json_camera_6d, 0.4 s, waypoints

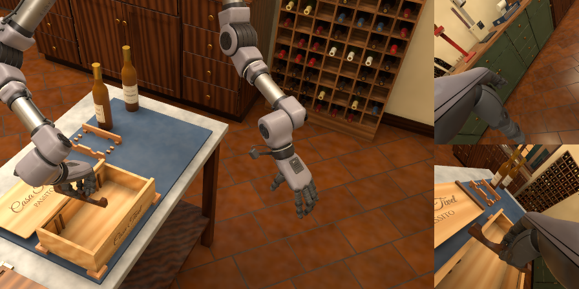R -385 131 1244, 9 75 66, 34 -64 69, 7, tips 14 33 124, 21 54 126, 5 55 126, -11 47 122, -29 49 109. L 200 158 1256, -5 74 68, -64 -54 55, 96, tips 15 12 123, 26 -105 124, 5 -106 125, -16 -106 122, -40 -102 103. Base. Camera 1115, 5 -74 -68
{"right": {"position": [-0.385, 0.131, 1.244], "rotation": [-0.937, -0.163, 0.309, 0.339, -0.643, 0.687], "gripper": 0.007, "thumb": [0.014, 0.033, 0.124], "index": [0.021, 0.054, 0.126], "middle": [0.005, 0.055, 0.126], "ring": [-0.011, 0.047, 0.122], "little": [-0.029, 0.049, 0.109]}, "left": {"position": [0.200, 0.158, 1.256], "rotation": [-0.767, 0.407, -0.495, -0.640, -0.541, 0.546], "gripper": 0.096, "thumb": [0.015, 0.012, 0.123], "index": [0.026, -0.105, 0.124], "middle": [0.005, -0.106, 0.125], "ring": [-0.016, -0.106, 0.122], "little": [-0.040, -0.102, 0.103]}, "base": [0.000, 0.000, 0.000]}

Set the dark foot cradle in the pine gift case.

{"right": {"position": [-0.380, 0.191, 1.211], "rotation": [-0.936, -0.181, 0.302, 0.347, -0.625, 0.699], "gripper": 0.000, "thumb": [0.017, 0.050, 0.119], "index": [0.020, 0.042, 0.121], "middle": [0.005, 0.049, 0.122], "ring": [-0.011, 0.047, 0.122], "little": [-0.028, 0.050, 0.109]}, "left": {"position": [0.200, 0.158, 1.255], "rotation": [-0.767, 0.407, -0.496, -0.639, -0.542, 0.545], "gripper": 0.096, "thumb": [0.015, 0.012, 0.123], "index": [0.026, -0.105, 0.124], "middle": [0.005, -0.106, 0.125], "ring": [-0.016, -0.106, 0.122], "little": [-0.040, -0.102, 0.103]}, "base": [0.000, 0.000, 0.000]}
